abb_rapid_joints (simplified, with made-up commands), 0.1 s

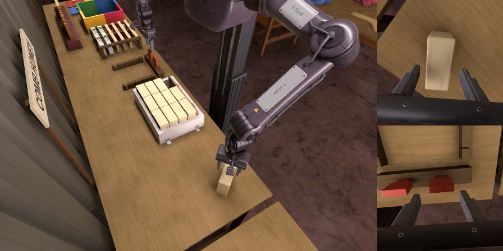R joints 60 105 -124 114 -28 -14 -85, 150 -465 141, 0 0 -100, -11 -99 0, 64. L joints 75 82 -122 95 -44 -6 -46, 320 471 136, 0 0 -100, 53 -85 0, 65. Torso joints 932. Base. Camera 683 703 908, -37 -51 -78, -82 58 1
T_ROB_R: MoveAbsJ [60.4,104.6,-123.8,113.6,-28.1,-13.8,-85.4], v10, fine, tool0;
T_ROB_R: g_MoveTo 63.9;
T_ROB_L: MoveAbsJ [75.4,81.5,-121.9,95.0,-43.7,-5.7,-46.1], v10, fine, tool0;
T_ROB_L: g_MoveTo 64.9;
Set_torso [931.8];
Set_base [0.0,0.0,0.0];

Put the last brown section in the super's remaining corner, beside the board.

T_ROB_L: MoveAbsJ [74.0,80.2,-122.3,93.5,-41.8,-5.2,-46.0], v60, fine, tool0;
Set_base [0.1,0.0,0.0];
